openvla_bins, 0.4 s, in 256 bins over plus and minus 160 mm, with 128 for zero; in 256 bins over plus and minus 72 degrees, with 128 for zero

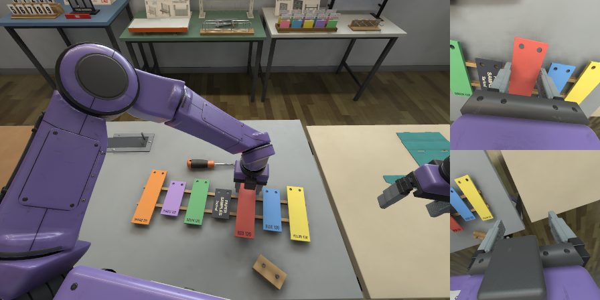R 416 125 449, 0 62 79, 98 15 -12, 94. L 74 125 647, -1 62 79, 99 10 -7, 54. Base. Camera 1449, 0 -62 -79

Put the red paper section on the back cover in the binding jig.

128 128 128 128 128 128 255 77 101 133 127 140 143 120 128 128 128
